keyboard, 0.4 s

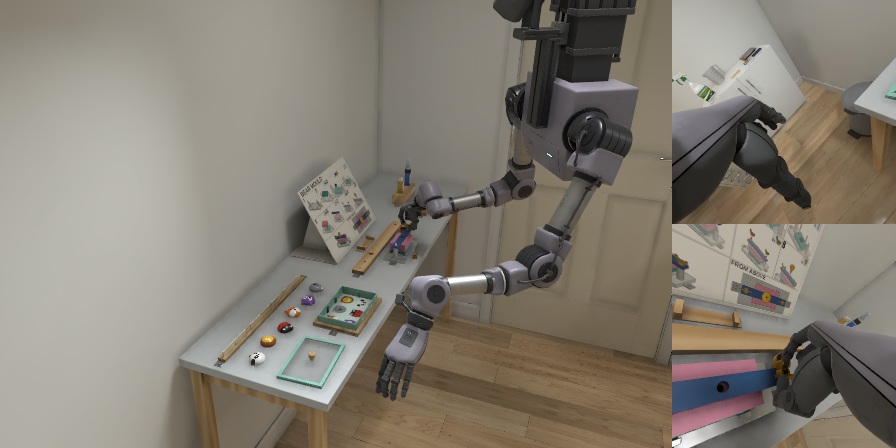R 262 980 2012, -1 100 7, -43 -7 90, 5, tips 15 31 108, 22 57 110, 5 45 63, -12 43 56, -28 40 51. L 130 931 1093, -2 100 0, 65 1 76, 96, tips 15 12 123, 26 -105 124, 5 -106 125, -16 -106 122, -40 -102 103. Base. Camera 1048, -1 43 90, 100 2 0

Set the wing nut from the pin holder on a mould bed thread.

R> f1 z4 thumb -2 -10 3 index 0 10 4
